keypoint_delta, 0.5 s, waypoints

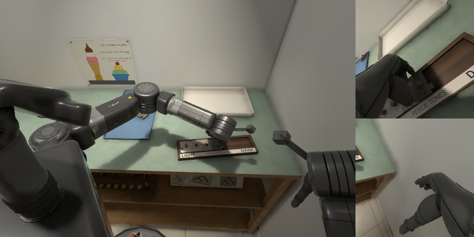R 311 457 216, 0 100 0, 85 0 53, 96, tips 15 -12 123, 21 106 124, 4 106 125, -13 107 122, -28 104 102. L 153 651 537, -1 100 1, -4 0 -100, 21, tips 15 -22 124, 15 -72 126, 6 -44 73, -10 -41 64, -22 -40 58. Base. Camera 693, -2 69 73, 100 3 0

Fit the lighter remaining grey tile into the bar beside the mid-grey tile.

R500500500500500500500500500 L485467508498500506501500496t500500500i500500500m500500501r500502502l500501502 B500500500
